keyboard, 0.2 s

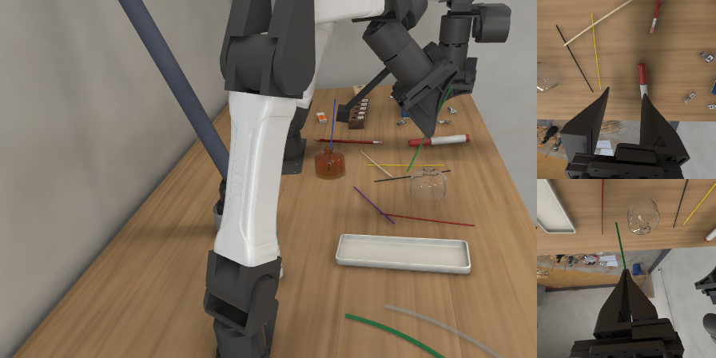R 228 321 731, 59 81 -4, 2 4 100, 2. L 293 372 969, -8 100 -1, 42 4 91, 54. Camera 1276, -6 46 89, 99 13 0

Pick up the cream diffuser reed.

R> a18 f10 s29 i2 e4 j10 x2 L> a25 f7 s7 i1 e11 j1 x11
